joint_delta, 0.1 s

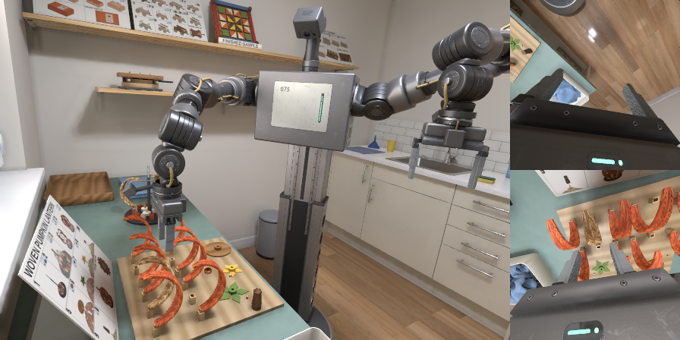R joints 89 2 -122 44 -66 20 -9, 667 -161 223, 3 -2 -100, -57 -82 0, 53. L joints 138 58 -133 118 -79 21 142, 429 433 442, 0 0 -100, 0 100 0, 110. Torso joints 876. Base. Camera 1190 298 598, -89 -38 -25, -41 91 7

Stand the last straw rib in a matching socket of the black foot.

R500504501502502499499500 L498496501500501501503500 B500500514
